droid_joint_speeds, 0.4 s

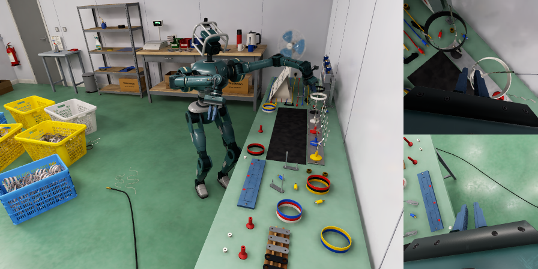R joints 107 30 -97 67 73 -96 83, 630 -286 274, 30 -40 -87, -77 -64 2, 15. L joints 116 64 -114 74 71 -94 87, 498 582 231, 4 50 -87, 99 -14 -4, 15. Torso joints 361. Base. Camera 1835 -843 887, -82 33 -47, 41 91 -6

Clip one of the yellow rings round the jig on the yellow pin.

[0.00, 0.00, 0.00, 0.00, 0.00, 0.00, 0.00, 0.86, 0.12, -0.07, 0.10, -0.13, -0.01, -0.18, -0.15, 0.86, 0.000, 0.000, 0.000, 0.000]
